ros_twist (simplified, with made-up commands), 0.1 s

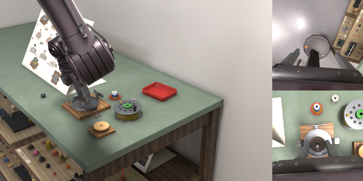R 361 -414 55, 7 -30 -95, -97 -25 1, 48. L 272 142 191, 0 0 -100, 42 -91 0, 110. Base. Camera -707 -124 623, 81 -37 -45, -43 -90 -2

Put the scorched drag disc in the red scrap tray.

right_twist: {linear: {x: -0.001, y: -0.022, z: 0.188}, angular: {x: 0.00, y: 0.00, z: 0.00}}
right_gripper: {position: 0.033}
left_twist: {linear: {x: 0.000, y: 0.000, z: 0.000}, angular: {x: 0.00, y: 0.00, z: 0.00}}
left_gripper: {position: 0.110}
cmd_vel: {linear: {x: 0.000, y: 0.000}, angular: {z: 0.00}}
